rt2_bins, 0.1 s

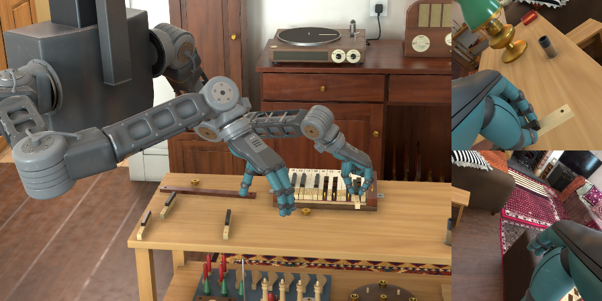R 587 -61 345, 0 0 -100, 100 0 0, 96, tips 15 -12 123, 21 106 124, 4 106 125, -13 107 122. L 459 508 102, 0 3 -100, -81 -59 -2, 7, tips 15 -36 124, 24 -57 125, 7 -58 125, -10 -41 58. Base. Camera 1409 -1121 1019, -60 69 -39, 76 64 -4

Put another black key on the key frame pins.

0 128 128 128 128 128 128 0 128 128 128 128 128 128 128 128 128 128 128 128 111 136 128 128 129 124 255 128 128 128 128 128 128 128 128 128 128 128 128 128 128 128
